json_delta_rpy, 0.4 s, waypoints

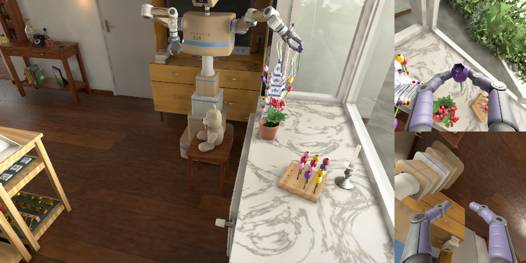R 244 -206 434, -15 -5 -99, 62 -78 -5, 36, tips 0 -27 146, 0 26 147. L 454 712 590, -9 74 -67, 73 51 45, 25, tips 0 20 146, 0 -21 146. Base. Camera 2215 582 1110, -79 -25 -56, -28 96 -2

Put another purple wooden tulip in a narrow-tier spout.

{"right": {"position": {"x": 0.7, "y": 0.0, "z": -0.2}, "grip": 0.28, "thumb": {"thumb_x": 0.0, "thumb_y": -0.5, "thumb_z": -0.1}, "index": {"index_x": 0.0, "index_y": -0.1, "index_z": 0.0}}, "left": {"position": {"x": 1.1, "y": 0.2, "z": -0.2}, "rotation": {"roll": -0.1, "pitch": 0.0, "yaw": 0.0}, "grip": 0.08, "thumb": {"thumb_x": 0.0, "thumb_y": -11.2, "thumb_z": -3.9}, "index": {"index_x": 0.0, "index_y": 14.7, "index_z": -4.5}}, "base": {"forward": -0.9, "left": 95.8, "turn_left": -0.2}}
